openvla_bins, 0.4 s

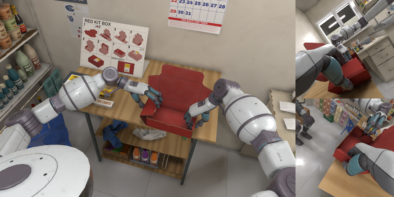R 254 132 1083, 18 72 67, -96 -3 29, 5, tips 30 72 142, 30 98 154, 6 96 155. L 22 34 1103, 57 69 44, -75 23 62, 69, tips 21 -3 155, 30 -92 154, 6 -93 154. Base. Camera 1720, 2 -69 -72

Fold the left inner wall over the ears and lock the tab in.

128 128 128 128 128 128 0 128 128 128 128 128 128 128 128 128 128 133 133 138 104 150 87 129 123 126 127 133 126 128 131 127 128 128 128
